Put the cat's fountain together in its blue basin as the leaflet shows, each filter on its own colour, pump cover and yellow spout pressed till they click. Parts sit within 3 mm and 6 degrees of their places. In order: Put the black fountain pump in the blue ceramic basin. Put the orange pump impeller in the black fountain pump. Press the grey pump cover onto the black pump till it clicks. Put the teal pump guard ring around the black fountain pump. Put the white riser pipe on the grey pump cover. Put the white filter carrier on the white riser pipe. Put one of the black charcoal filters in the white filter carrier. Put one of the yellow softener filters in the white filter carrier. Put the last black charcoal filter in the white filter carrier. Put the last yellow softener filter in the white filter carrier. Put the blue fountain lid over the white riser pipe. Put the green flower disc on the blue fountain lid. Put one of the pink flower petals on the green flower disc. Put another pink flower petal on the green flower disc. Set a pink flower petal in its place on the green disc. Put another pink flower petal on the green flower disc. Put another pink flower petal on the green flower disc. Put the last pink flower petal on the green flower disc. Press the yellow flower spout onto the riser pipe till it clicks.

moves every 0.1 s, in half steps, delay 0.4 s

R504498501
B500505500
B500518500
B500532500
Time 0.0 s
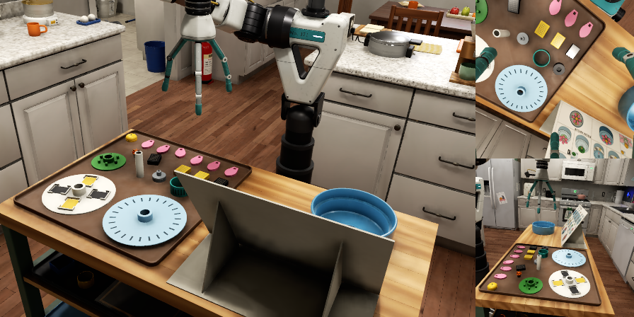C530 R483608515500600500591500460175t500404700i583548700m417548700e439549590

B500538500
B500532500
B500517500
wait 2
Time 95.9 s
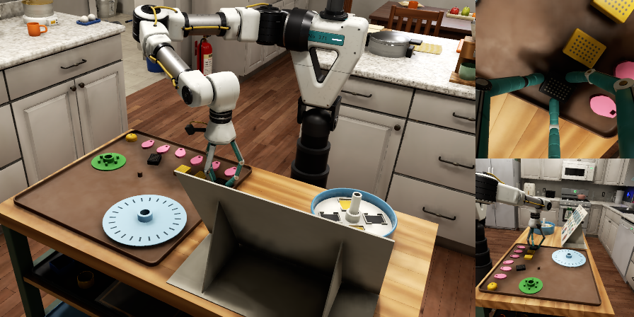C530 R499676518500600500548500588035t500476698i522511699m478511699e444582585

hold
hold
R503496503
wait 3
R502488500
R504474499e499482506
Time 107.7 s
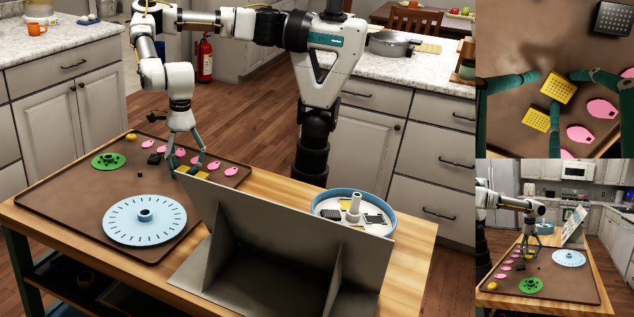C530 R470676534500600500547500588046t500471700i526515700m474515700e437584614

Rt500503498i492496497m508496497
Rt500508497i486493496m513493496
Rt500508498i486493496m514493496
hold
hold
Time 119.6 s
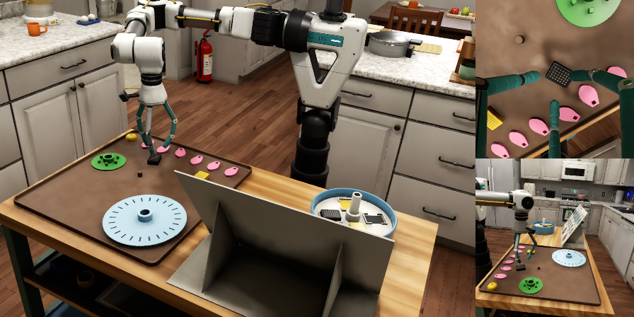C530 R448665549500600500510500600047t500470700i526515699m474515700e438585637

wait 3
R504496499
hold
hold
R502506500t500496500i503502501m497502500
R502518500
R500536502i502501500
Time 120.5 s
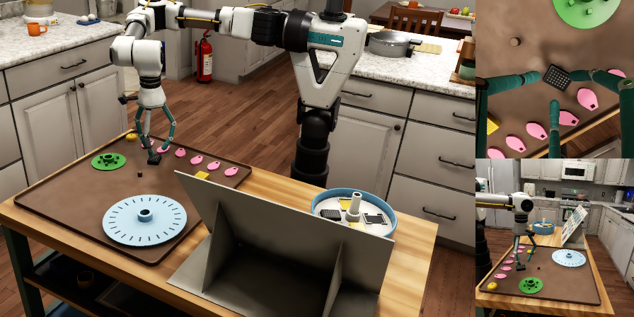C530 R447667549500600500510500600047t500470700i526515699m474515700e438586637

R500546502
R500544502
R501534502
hold
R504508501
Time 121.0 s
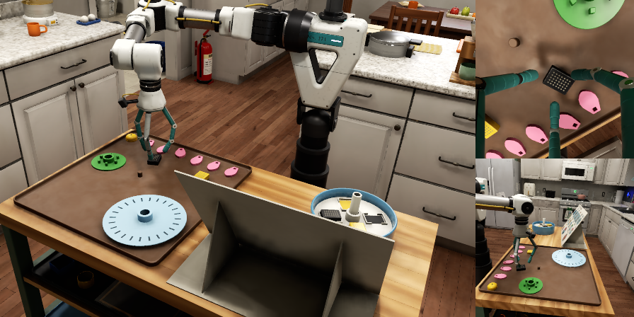C530 R447670549500600500510500600054t500466700i529517700m471517700e438586637

hold
hold
hold
Rt500504500i498499500m503498500
Rt500509500i493496500m508496500
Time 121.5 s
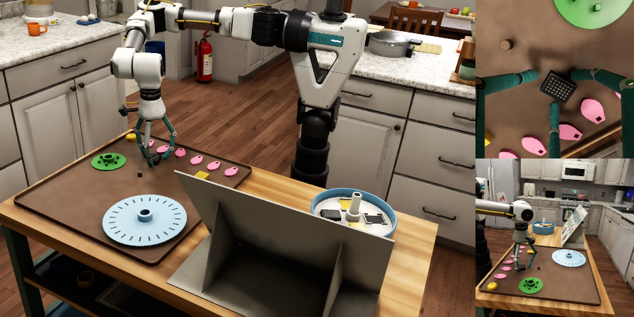C530 R447676549500600500510500600054t500466700i529517699m471517700e438587636

Rt500502500i498499500m502499500
Rt500506498i492496498m508496498
Rt500503500i498499500m502499500
Rt500504500i497498500m504498500
Rt500499500i500500501m501500500
Rt500503499i495497499m506497498
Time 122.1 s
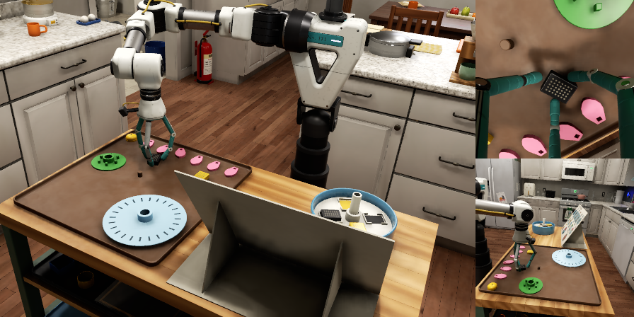C530 R447676549500600500510500600043t500472700i525514699m476514700e438587636

Rt500507498i489494497m511494497
Rt500509498i486493496m513493496
Rt500508498
Rm513494496
hold
hold
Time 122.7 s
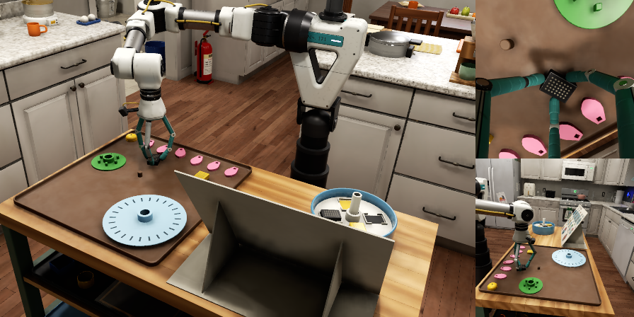C530 R447676549500600500510500600034t500478698i522511699m480511699e438587636

R502486500
R504474501
R513452497
R528436488500498500500e498484493
R559434471500490500500e495478468
R593444455500482500500e494474441
R624460440502474500500e493474412
R638470433502468500500e495474392
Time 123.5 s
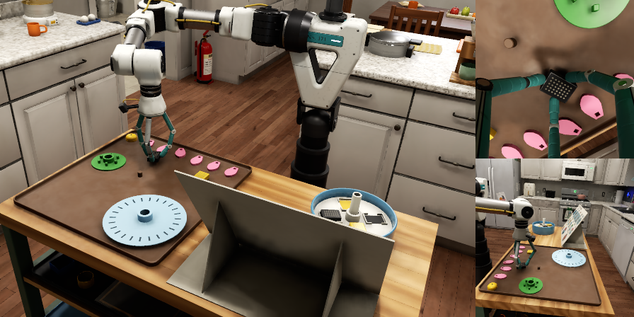C530 R448672549500600500510500600033t500478698i522511699m480511699e438587637

R648472427500462500500e501474379
R649472427500458500500e507474370
R649470427500454500500e516474366
R651470428500450500500e523474364
R651470428499448498500e536474363
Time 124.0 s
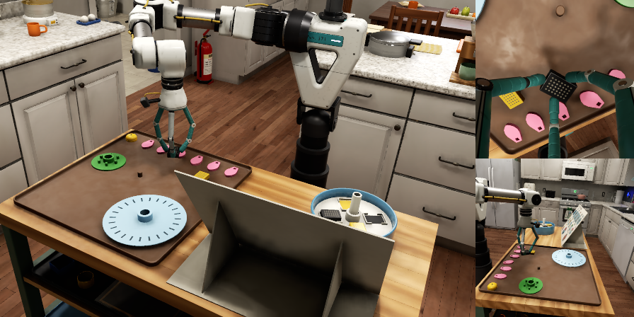C530 R467663539500600500496500600033t500478698i522511699m480511699e437582624

R651470428499446498500
R651470428500444498500i486495496m514495496
R651468428500442500500
R649468427500442500500
R651468428498440500500e583482372
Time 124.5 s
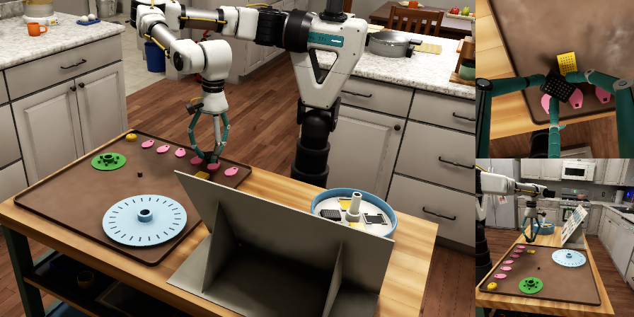C530 R495658525499600500464500593033t500478698i522511699m480511699e441576597

R649470427499440498500e591484378
R649470427499440498500e600482384
R649468427499442498500
R651468428498444500500
R651468428498446500500
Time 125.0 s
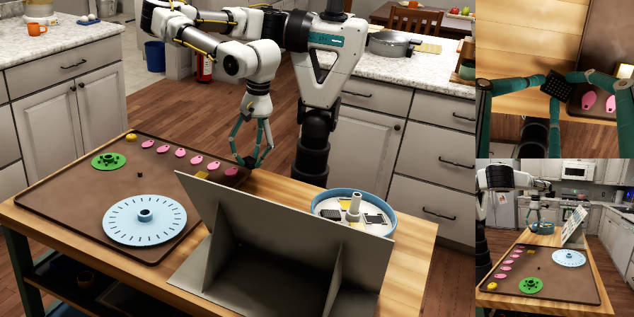C530 R524652511499600501432499573033t500479698i522512699m480511699e454572568

R651470428498446500500
R649472427498448500500
R651474428498450500500
R651482428498454500500
R651492428498458500500
